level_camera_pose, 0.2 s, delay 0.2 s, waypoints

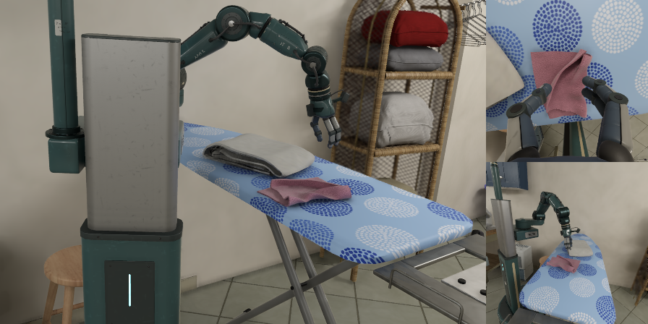R 250 322 1334, 25 96 14, 48 0 -88, 42, tips 0 -29 122, 10 28 123, -10 28 123. Camera 1385, 2 29 96, 100 -6 0
R563580583525596514548500412042t500500500i500500500m500500500

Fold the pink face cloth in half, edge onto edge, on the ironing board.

R565584583522597510534502406032t500505500i500495500m500495500
